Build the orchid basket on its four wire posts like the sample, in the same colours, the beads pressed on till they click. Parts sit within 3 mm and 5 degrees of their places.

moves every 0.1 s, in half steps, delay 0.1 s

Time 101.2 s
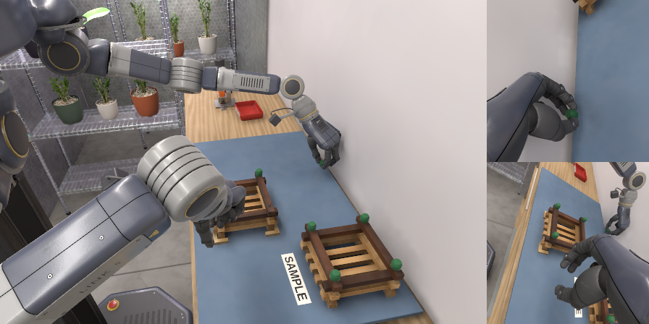C536 R482599339500600500518500598027t515526625i524567625m507568625r490540566l478539560e426569263 L552629432516598513436500577009t515465625i524440626m506440625r490460562l479461556e454574465

L441450434t501491497r500500497l500499498
L434464424t501489497i499505499l500500498e490498518
L431474420t501488497m500506498r500499498l500500498e493496513
L430480417i499506498l500499498
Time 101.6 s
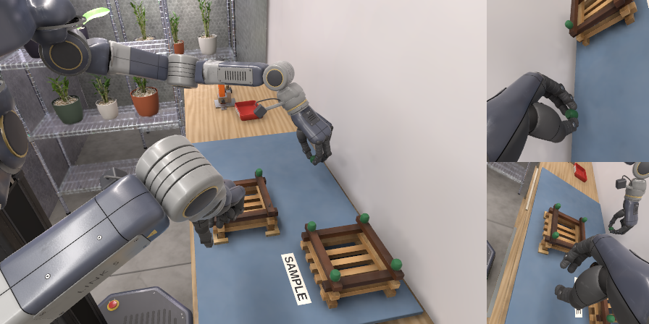C536 R481599339500600500518500598027t515526625i524567625m507568625r490540566l478539560e426569263 L540617418516598514436500577010t515465624i524440625m506440625r491460558l479460553e451574472

L429486419
L430490417m500507497r499499499
L430494417
L430496417
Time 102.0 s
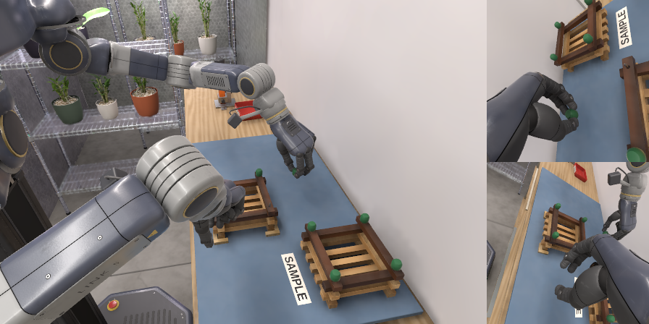C536 R481599339500600500518500598027t515526625i524567625m507568625r490540566l478539560e426569263 L525614399516598514436500577009t515465624i524440625m506440626r490459557l479459551e451575471

L436498427r500498499e512504474
L446500439e514498474
L462502457
L478510477t500492497i499504499m499505498
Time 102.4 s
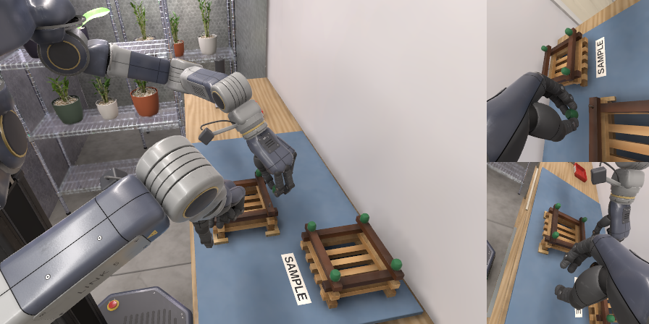C536 R481599339500600500518500598027t515526625i524567625m507568625r490540566l478539560e426569263 L512614383516598513436500577009t515465625i524440625m507440626r490457556l478459551e453576466

L490512492
hold
hold
hold
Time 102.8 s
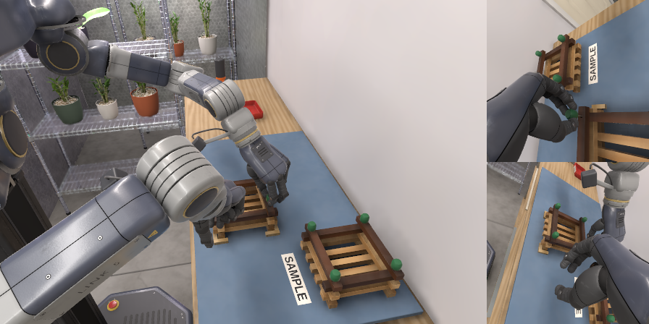C536 R481599339500600500518500598027t515526625i524567625m507568625r490540566l478539560e426569263 L509616379516598513436500577010t515465624i524440625m506440626r490457556l478459551e454577464

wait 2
L498500502
L498502502
L498504502
L498508502
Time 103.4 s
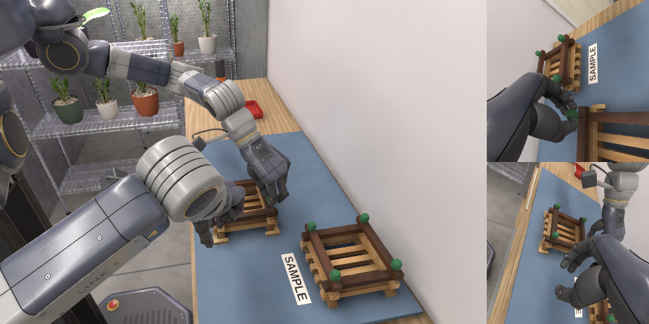C536 R481599339500600500518500598027t515526625i524567625m507568625r490540566l478539560e426569263 L509616379516598513436500577010t515465624i523440625m506440626r490457556l478459551e453577464

L496512501
L496512501
L498510502
hold
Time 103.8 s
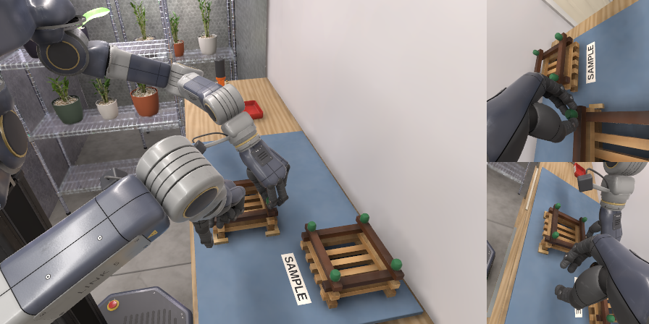C536 R481599339500600500518500598027t515526625i524567625m507568625r490540566l478539560e426569263 L509618379516598513436500577010t515465624i523440625m506440626r490457556l478459551e453578464

hold
L498498502500498498500
hold
hold
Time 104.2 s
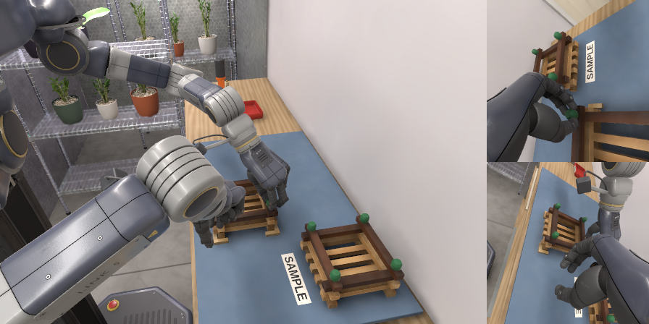C536 R481599339500600500518500598027t515526625i524567625m507568625r490540566l478539560e426569263 L509619379516598513436500577010t515465624i523440625m506440626r490457556l478459551e453579464

L498502502t500494499i500503499m500504498
Lt500498500i500501500m500501500
Lt500501500i500499500m500499500
L497498503498500502500t500502499i500497500m500497500
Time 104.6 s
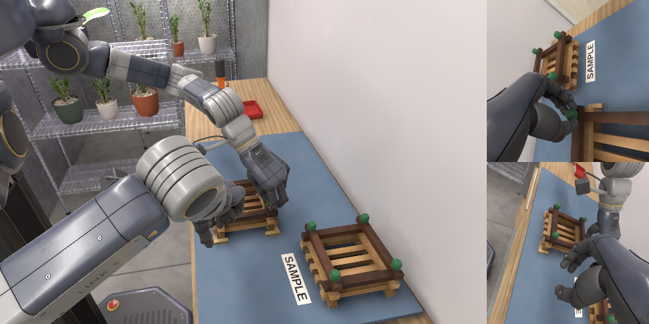C536 R481599339500600500518500598027t515526625i524567625m507568625r490540566l478539560e426569263 L509620379516598514436500577010t514466625i524440625m506440626r490457556l478459551e453579464

L497490503497500503500t500503500i500496500m500496500
L500480502494500507500t500504500i500495500m500496500
L500474500490500510500t500506500i500495500m500494500r500502503l500500503
L504472499487500514500i500496500r500502506l500501503
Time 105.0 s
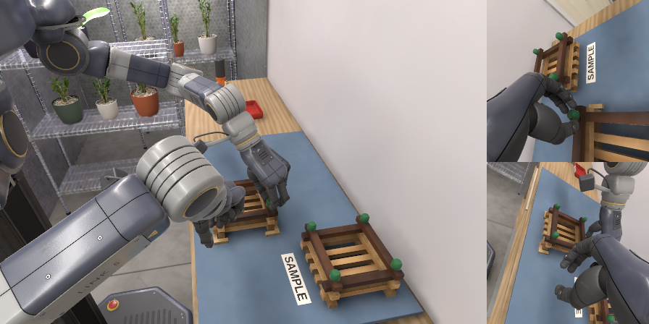C536 R481599339500600500518500598027t515526625i524567625m507568625r490540566l478539560e426569263 L509618379513598511436500577018t514469624i524436625m506436626r490457556l478459551e453578464

L512480492489500514500r500501504l501502506
L518492483489500514500t501502500r500500502l500502504
L516500483492500510500r500500502l500500503
L510502490495500505500l500500502e506494489
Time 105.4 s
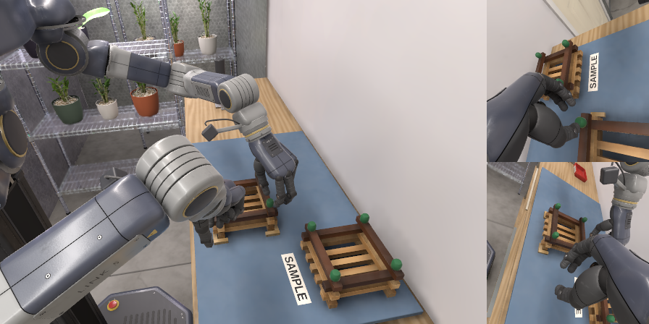C536 R481599339500600500518500598027t515526625i524567625m507568625r490540566l478539560e426569263 L512614377503600502436500577026t514474624i524432625m506432626r490459561l479461557e454577462

L503504495r500500502
L498506502r500500502
L495510503r500500502l500500501
L498516502r500500502
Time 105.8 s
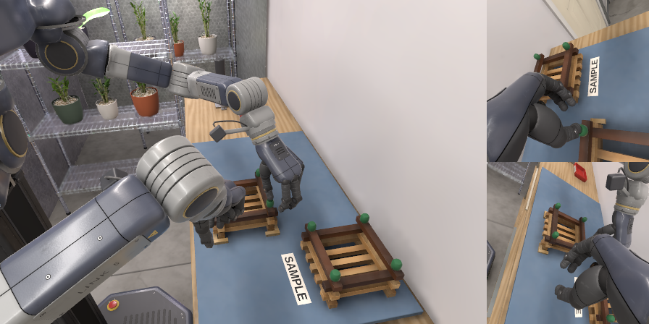C536 R481599339500600500518500598027t515526625i524567625m507568625r490540566l478539560e426569263 L513615375500600500436500577027t515474624i524432625m506432626r490459563l478461558e455577460

L498522502
L498528502r500501501l501500501
L499532504r500501501
L499534504t500499501
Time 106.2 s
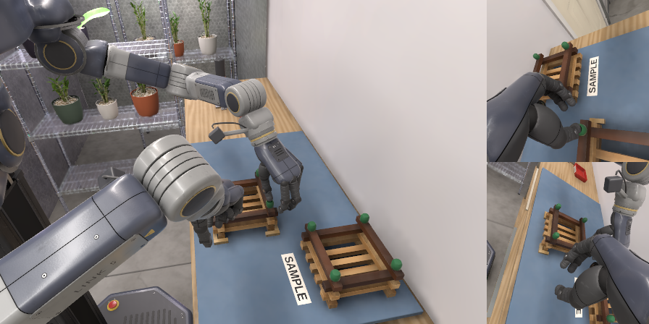C536 R481598339500600500518500598027t515526625i524567625m507568625r490540566l478539560e426569263 L513616375501600500436501577028t515475624i524432625m506432626r490459565l478461559e455577460

L499536504500500502500
hold
Lt500500502
L499534504
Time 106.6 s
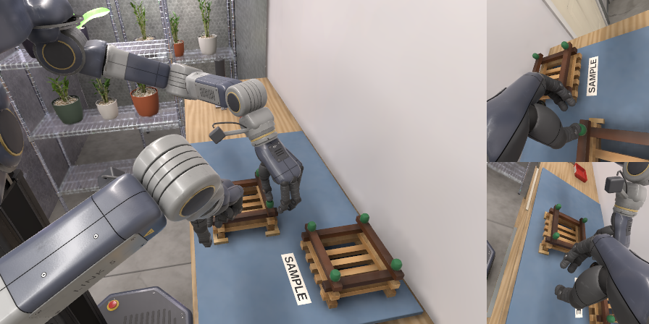C536 R481598339500600500518500598027t515526625i524567625m507568625r490540566l478539560e426569263 L513616375500600500436500577027t515474624i524432625m506432626r490460566l479461560e455577459

L499522504
L499510504
L499496504
L497482505
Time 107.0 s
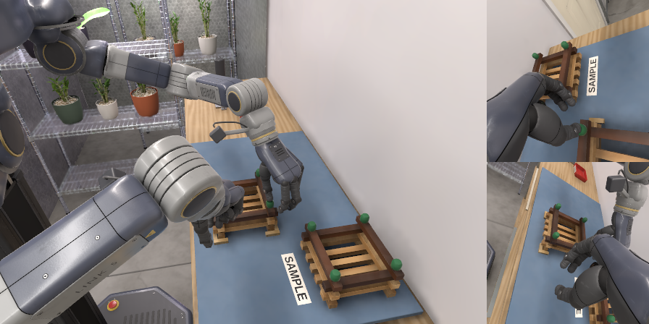C536 R481599339500600500518500598027t515526625i524567625m507568625r490540566l478539560e426569263 L513616375499600501436499577027t515474625i524432625m506432626r490460566l479461560e455577459

L492462509e501486513
L482450517t500500499e502478521
L467448538m500501500
L453452557
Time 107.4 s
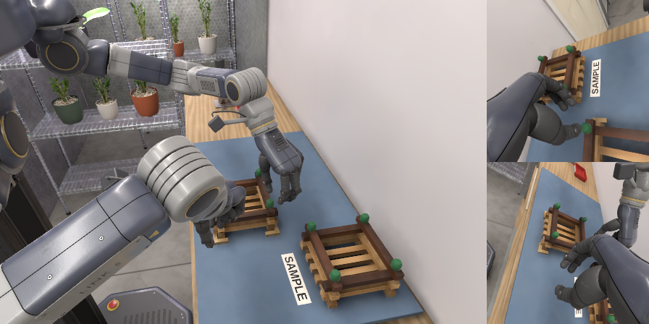C536 R481599339500600500518500598027t515526625i524567625m507568625r490540566l478539560e426569263 L512609377500600500436500577027t515474625i524432625m506432626r490460566l479461560e456574462

L443462574
L438474581e452510569
L435482584e444510570
L431486583e436512568
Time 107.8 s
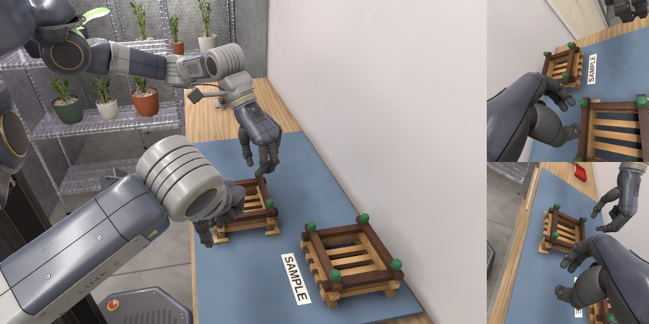C536 R481599339500600500518500598027t515526625i524567625m507568625r490540566l478539560e426569263 L501601391501600500436501576027t515474625i524432625m506432626r490460566l479461560e448575476

L431490583e429516562
L433492584e424518557
L433496584e415520551
L432498586e408520546
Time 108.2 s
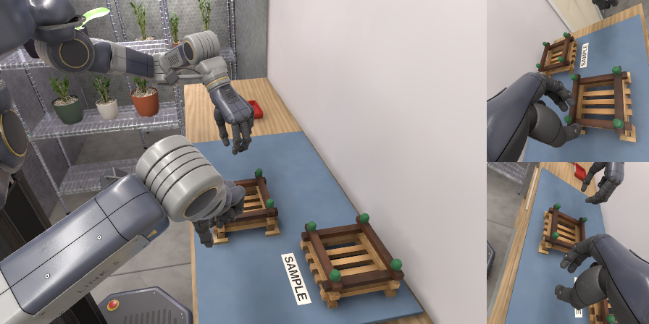C536 R481599339500600500518500598027t515526625i524567625m507568625r490540566l478539560e426569263 L486598409501600500435501576027t515474625i524432625m506433626r490460566l479461560e432579490

L432498586
L435498582
L441500573
R498500500 L450502561
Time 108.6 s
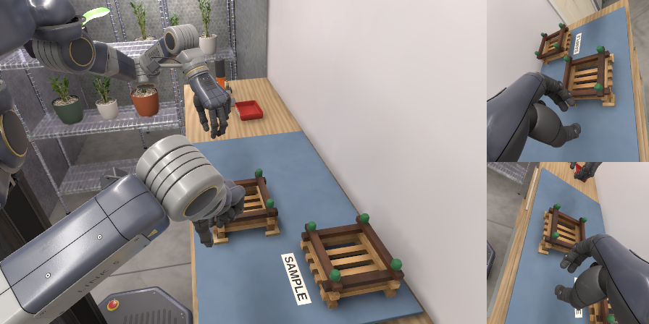C536 R481598339500600500518500598027t515526625i524567625m507568625r490540566l478539560e426569263 L472597428501600500435501576027t515474625i524432625m506433626r490460566l479461560e410584498

L466504542
L480504524e467502503
L489504512
hold
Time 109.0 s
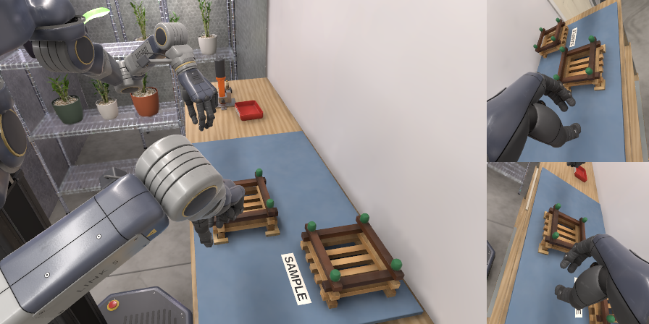C536 R481599339500600500518500598027t515526625i524567625m507568625r490540566l478539560e426569263 L465598437501600500436501576027t515474625i524432625m506433626r490460566l479461560e397587499

hold
L498498500
hold
hold
